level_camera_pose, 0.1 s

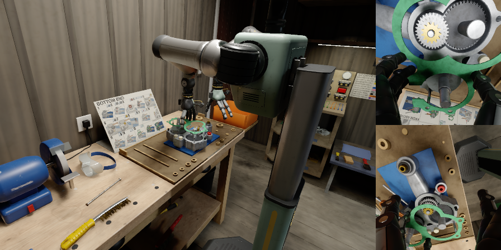R 180 430 1169, 1 100 -1, 62 -2 -79, 126, tips 0 -75 145, 23 103 129, 0 74 147, -23 103 129. L 14 483 1142, 1 100 1, -38 1 -93, 93, tips 0 64 144, 23 -59 147, 0 -46 147, -23 -59 146. Base. Camera 632, 2 40 92, 100 -4 0
R545608542501600499562498421126t500500500i500500500m500500500r500500500 L504621536501600501462501407093t500500500i500500500m500500500r500500500 B500500500

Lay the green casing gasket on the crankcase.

Rm500499500 L503622536502600502463502407078t500486502i500510501m500503500r500511501
